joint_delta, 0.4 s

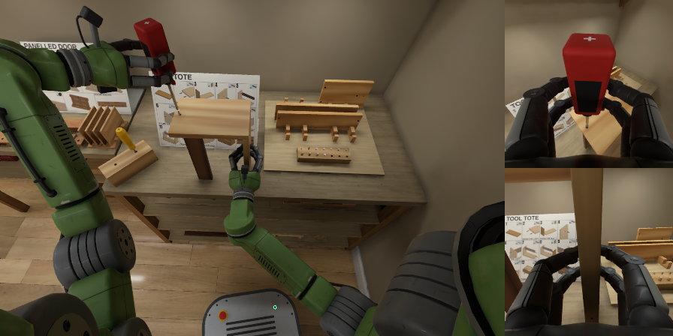R joints -40 -33 50 72 -76 -59 -162, 556 -53 980, 98 -18 0, -18 -98 -1, 9, tips 18 -11 145, 18 14 145, -18 14 146, -18 -11 146. L joints 16 -4 81 64 96 -112 92, 599 125 1274, 61 -72 -34, -76 -65 0, 35, tips 18 24 146, 18 -26 146, -18 -27 146, -18 24 146. Torso joints 728. Base. Camera 103 -9 1563, 55 -7 -83, -13 -99 0

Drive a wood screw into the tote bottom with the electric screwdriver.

R500501500499500499498491t500533478i500453463m500451461r500546464 L501498498501500501497485t500464482i501552467m501551468r501451470
